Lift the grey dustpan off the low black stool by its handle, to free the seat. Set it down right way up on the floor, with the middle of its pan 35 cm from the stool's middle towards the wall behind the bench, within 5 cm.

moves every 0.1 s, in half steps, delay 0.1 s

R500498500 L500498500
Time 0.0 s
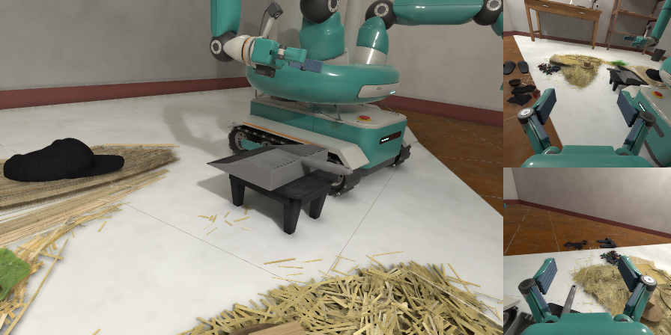C522 R533510426584507446448478417096e491434460 L691522476427507432432490572096e696466549

R500500500502500502500
R500502500504502504500
R502506500508506510500
R504512500514508516500
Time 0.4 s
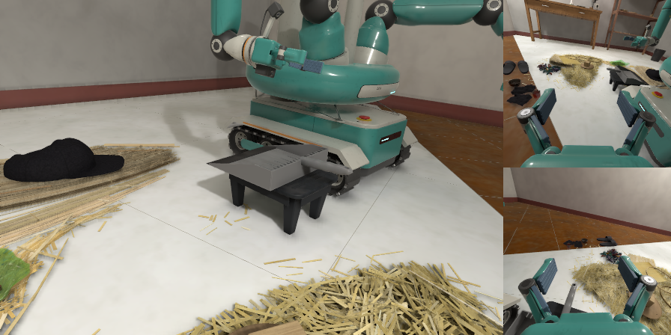C522 R533511426583510445448479417096e491433461 L691523476427507432432490572096e696466549

R506516498520508520500
R508520498522510524500
R508524498524510528500
R506526498524508530500
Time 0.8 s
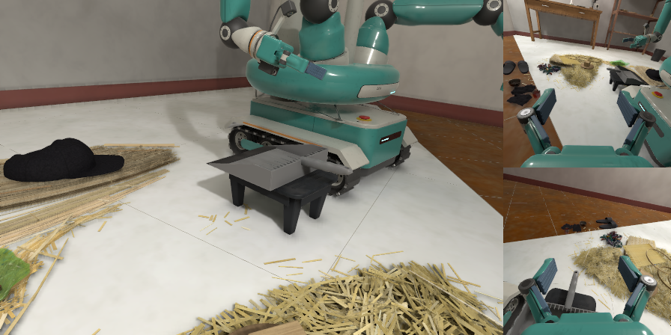C522 R535515426575532443445482418096e495426462 L691523476427507432432490572096e696466549

R506524498524506530500
R508524500524504530500
R508526500524504530500
R508528500524504530500
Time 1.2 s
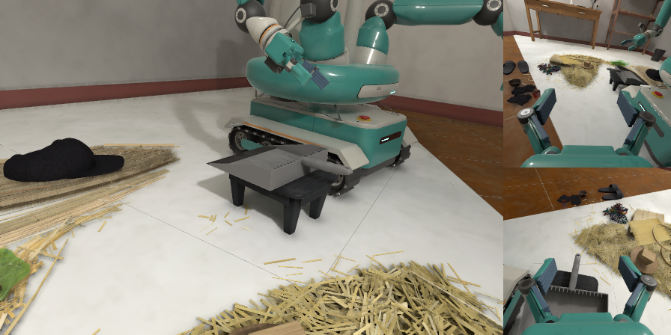C522 R536522425563557448446484418096e504417464 L691523476427507432432490572096e696466549

R508528500524502530500
R508528498524502530500
R508528500524502528500
R508528500524502528468
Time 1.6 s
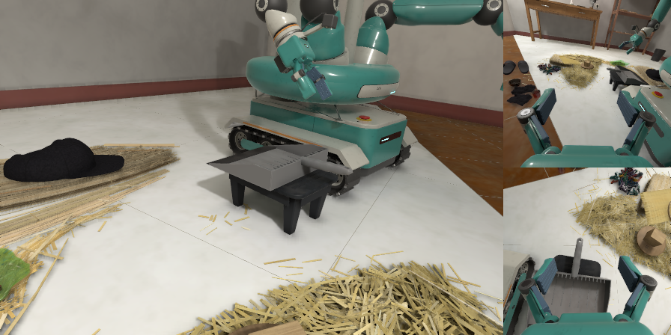C522 R538528425547578459447487416096e512412463 L691523476427507432432490572096e696466549

R508528500526502530500
R510528500526502530500
R508528500524502528500
R508528500526504528500
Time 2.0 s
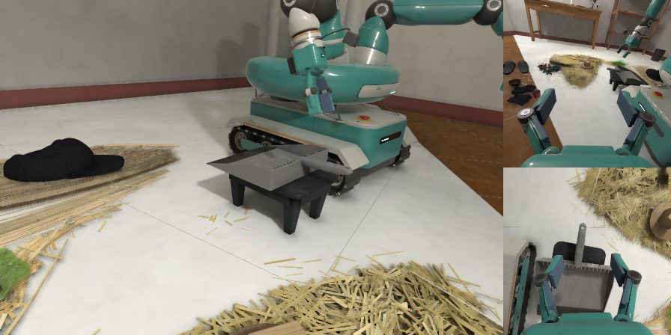C522 R540535425527593474448492415069e518411460 L691523476427507432432490572096e696466549

R506528498526504530500
R506526498526504528500
R508524500524506528500
R508524502524506528500
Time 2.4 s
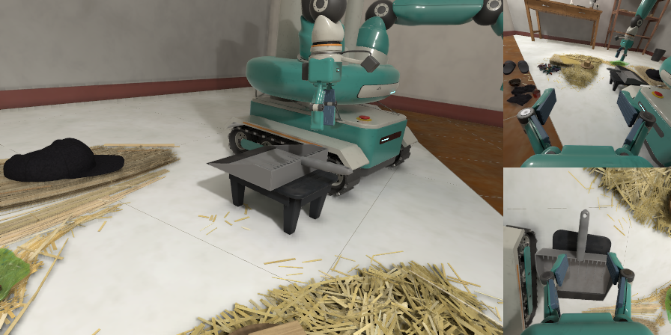C522 R542542425506600493446497416064e525415452 L691523476427507432432490572096e696466549

R506524500524506528500
R506524500524508528500
R508522500524512528500
R508522500522512528500
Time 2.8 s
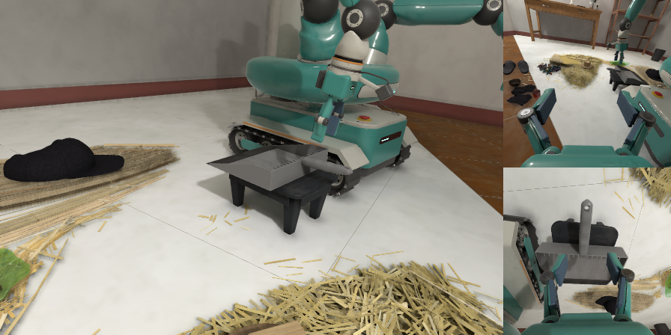C522 R544548425484598511442500419064e534423443 L691523476427507432432490572096e696466549

R506520500520512526500
R504518500518512522500
R504512500514510516500
R504508500508506510500
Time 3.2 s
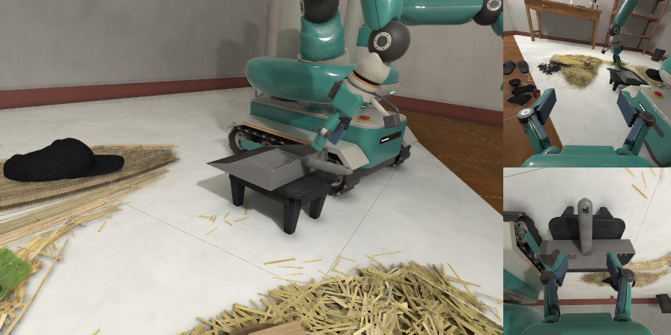C522 R545552425469591527435500424064e542434435 L691523476427507432432490572096e696466549

R502502500504504506500
hold
hold
hold
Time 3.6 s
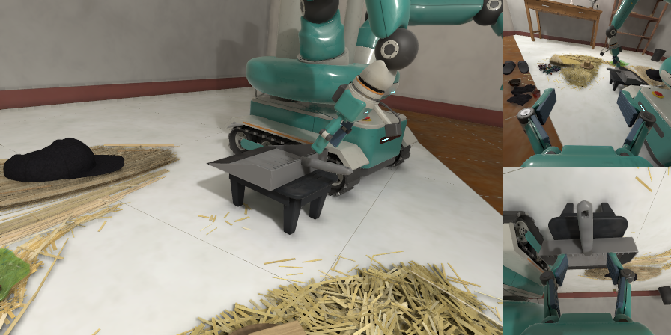C522 R546553425466589531433500426064e544437433 L691523476427507432432490572096e696466549

hold
hold
R498496500
hold
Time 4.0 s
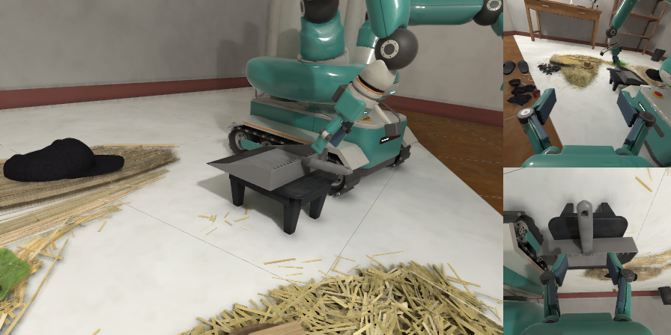C522 R546553425466589531433500426064e544437433 L691523476427507432432490572096e696466549

hold
hold
R498504502
R494512504
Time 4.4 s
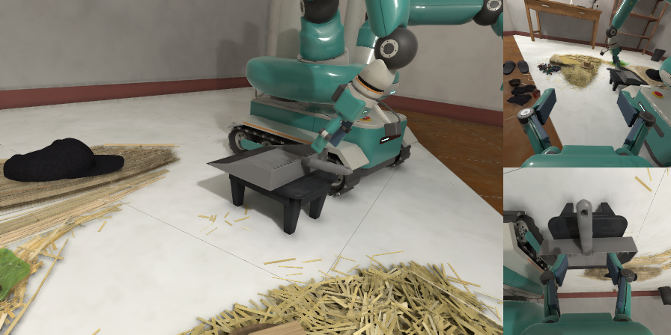C522 R545553425466589531433500426064e544437433 L691523476427507432432490572096e696466549

R492524508
R490534512
R488536512500498500500
R490532510
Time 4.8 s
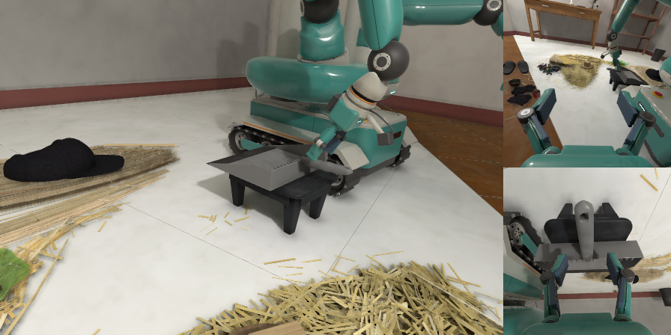C522 R543559427466589531433500426064e543441431 L691523476427507432432490572096e696466549

R492522508
R496512504
hold
hold
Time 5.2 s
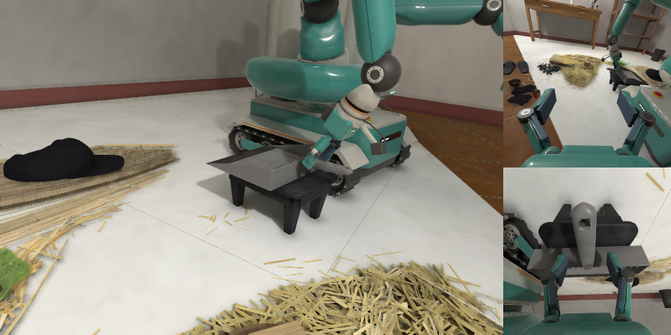C522 R542564428466589531433500426064e543445430 L691523476427507432432490572096e696466549

R500496500500500500460
R500498500500500500460
R500498500500500498460
R500498500500500498460
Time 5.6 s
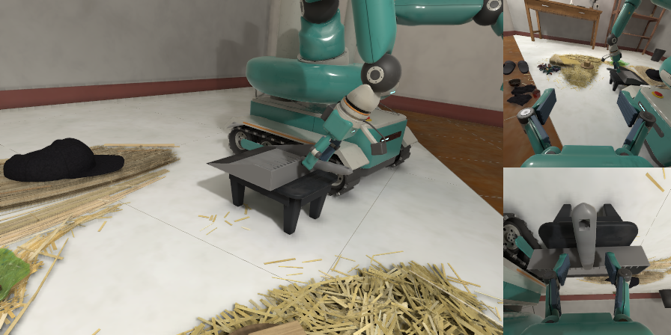C522 R542564428466589531433500426054e543445430 L691523476427507432432490572096e696466549

R498496500500500500460
R498496500500500500466
R500498500
hold
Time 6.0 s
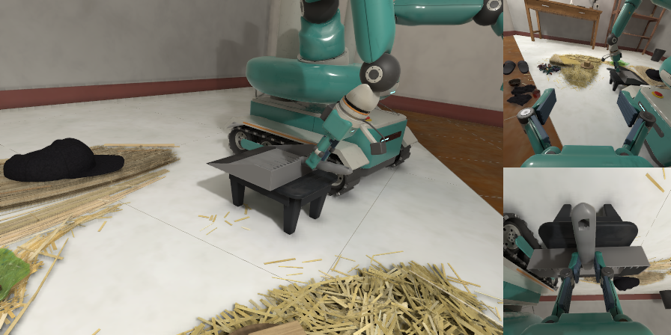C522 R542564428466589531433500426022e542445430 L691523476427507432432490572096e696466549

R500496500
R500490500
R500482500
R500470502
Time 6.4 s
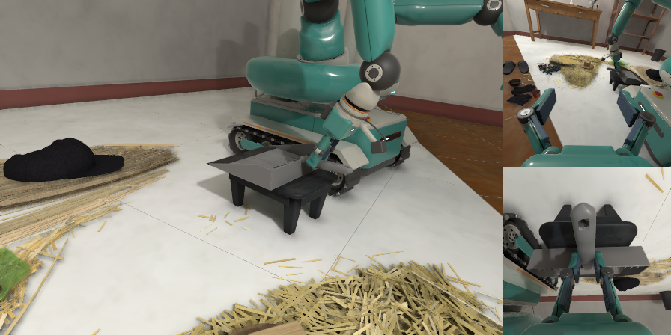C522 R542563428467589530433500426022e542445430 L691523476427507432432490572096e696466549

R500462502
R500464500
R500476500502500502500
R500488502
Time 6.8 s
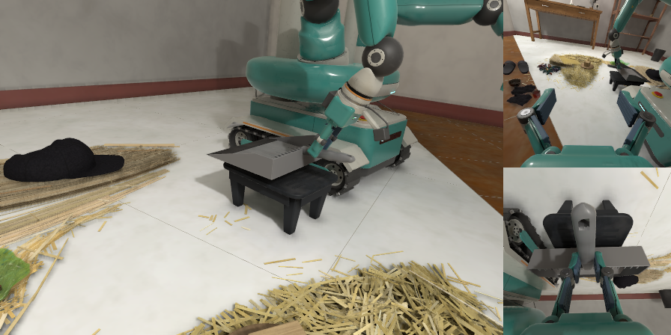C522 R542557428467589530433500426022e542439432 L691523476427507432432490572096e696466549

hold
R498496500
hold
R498496500502500502500
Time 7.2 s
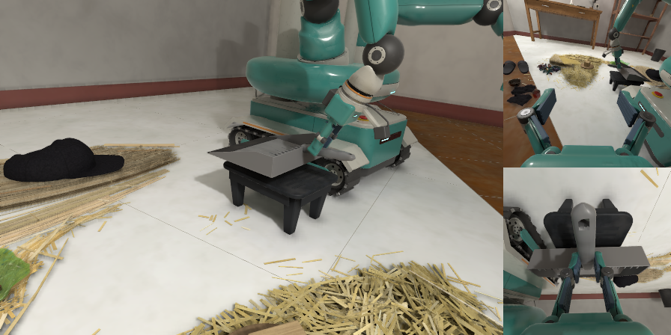C522 R542556428467589530433501426022e542438433 L691523476427507432432490572096e696466549

R494496496502496502500
R488496490502492502500
R474496480500486502500
R462496472500478502500
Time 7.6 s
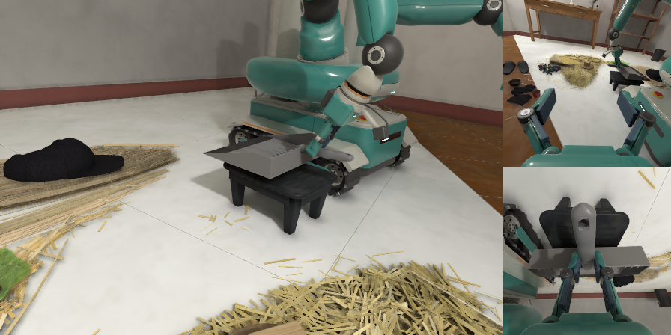C522 R540556427465589529436501423022e541438433 L691523476427507432432490572096e696466549

R450496462502472502500
R442496453502468502500
R440496451502466502500
R438496451500464502500
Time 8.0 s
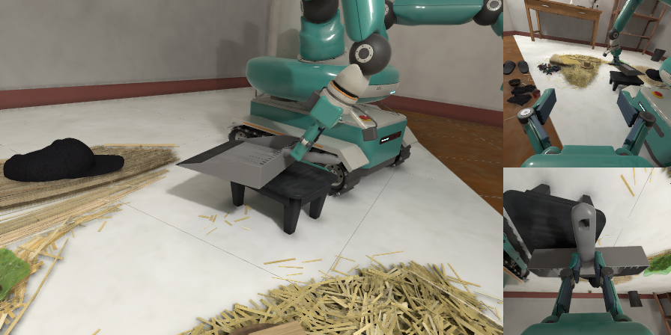C522 R529556418459589521455501410021e537439433 L691523476427507432432490572096e696466549

R438496451500464502500
R438498451500466502500
R438506449500466502500
R438514451502464502500
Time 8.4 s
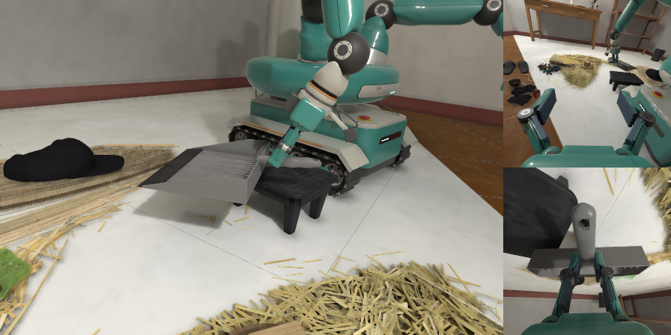C522 R515556407455589509482500402021e531440433 L691523476427507432432490572096e696466549

R440524451502464502500
R442536453500466502500
R444552456500468502500
R450568460500472502500
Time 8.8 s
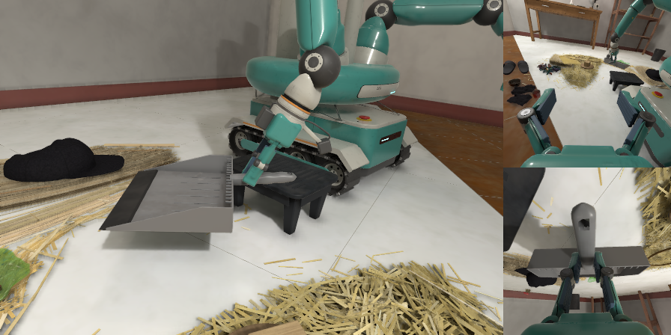C522 R502564396454589497509501400021e524447432 L691523476427507432432490572096e696466549

R460584468498478502500
R474592478498484502500
R488584488
R498568496
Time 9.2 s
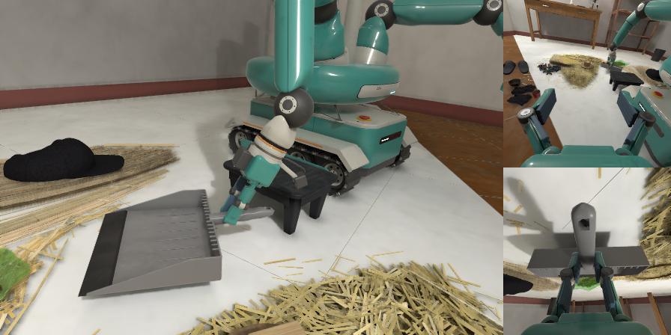C522 R494583390455589490524502403021e520465430 L691523476427507432432490572096e696466549

R500550500498500502500
R502536500
R502522500
R500514500
